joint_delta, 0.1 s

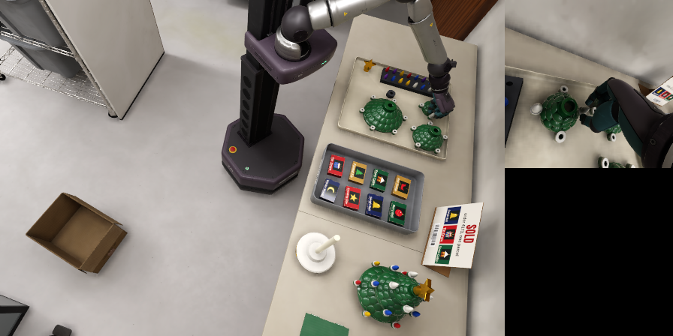R joints -59 67 -19 72 -29 19 74, 543 448 887, 0 0 -100, 99 13 0, 11, tips 16 28 124, 16 65 125, 7 44 65, -10 42 58, -22 41 52. Torso joints 789. Base. Camera 666 -672 1953, -31 28 -91, 58 81 5

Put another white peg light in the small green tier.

R479462496517511540510501t500499500i499502500m500499506r500499505l501499504 B500500500
